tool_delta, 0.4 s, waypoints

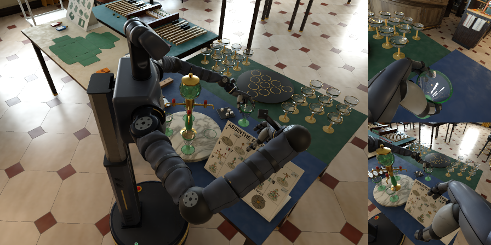R 250 672 612, -44 87 23, 47 0 88, 80, tips 15 -1 125, 24 94 125, 6 94 125, -10 41 66, -22 39 59. L 389 1049 1185, 17 64 -75, -97 0 -22, 55, tips 15 -10 124, 24 -82 126, 6 -79 125, -10 -42 56, -22 -42 51. Base. Camera 1193, 1 70 72, 100 -2 0

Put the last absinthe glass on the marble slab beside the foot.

R500500500500500500501t500500500i500500500m500500500r500500500l500500500 L509608496462500532485t501490499i500504500m501506499r500500500l501500501
